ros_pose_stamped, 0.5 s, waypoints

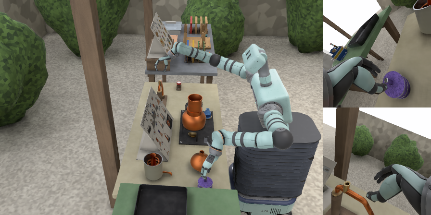R 765 -281 1000, 17 41 -90, 98 -8 15, 35, tips 13 15 104, 18 64 105, 4 63 105. L 463 491 818, 0 0 -100, -50 -86 0, 32, tips 13 -17 104, 18 -62 106, 3 -62 106. Base. Camera 572 1501 1922, 9 -82 -57, -100 -9 -2
right_pose: {position: {x: 0.7649, y: -0.2810, z: 0.9999}, orientation: {x: -0.704, y: -0.672, z: -0.210, w: 0.091}}
right_gripper: {position: 0.0354}
right_thumb: {thumb_x: 0.0126, thumb_y: 0.0153, thumb_z: 0.1043}
right_index: {index_x: 0.0181, index_y: 0.0637, index_z: 0.1048}
right_middle: {middle_x: 0.0038, middle_y: 0.0630, middle_z: 0.1052}
left_pose: {position: {x: 0.4630, y: 0.4908, z: 0.8183}, orientation: {x: -0.966, y: 0.260, z: 0.001, w: 0.001}}
left_gripper: {position: 0.0319}
left_thumb: {thumb_x: 0.0126, thumb_y: -0.0173, thumb_z: 0.1044}
left_index: {index_x: 0.0176, index_y: -0.0620, index_z: 0.1057}
left_middle: {middle_x: 0.0032, middle_y: -0.0617, middle_z: 0.1055}
base: {forward: 0.0000, left: 0.0000, turn_left: 0.000}

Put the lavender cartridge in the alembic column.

right_pose: {position: {x: 0.7650, y: -0.2793, z: 1.0007}, orientation: {x: -0.704, y: -0.672, z: -0.210, w: 0.091}}
right_gripper: {position: 0.0355}
right_thumb: {thumb_x: 0.0126, thumb_y: 0.0153, thumb_z: 0.1040}
right_index: {index_x: 0.0180, index_y: 0.0637, index_z: 0.1048}
right_middle: {middle_x: 0.0041, middle_y: 0.0627, middle_z: 0.1052}
left_pose: {position: {x: 0.4628, y: 0.4908, z: 0.8162}, orientation: {x: -0.966, y: 0.260, z: 0.001, w: 0.001}}
left_gripper: {position: 0.0322}
left_thumb: {thumb_x: 0.0125, thumb_y: -0.0175, thumb_z: 0.1044}
left_index: {index_x: 0.0176, index_y: -0.0621, index_z: 0.1057}
left_middle: {middle_x: 0.0032, middle_y: -0.0616, middle_z: 0.1056}
base: {forward: 0.0000, left: 0.0001, turn_left: 0.000}
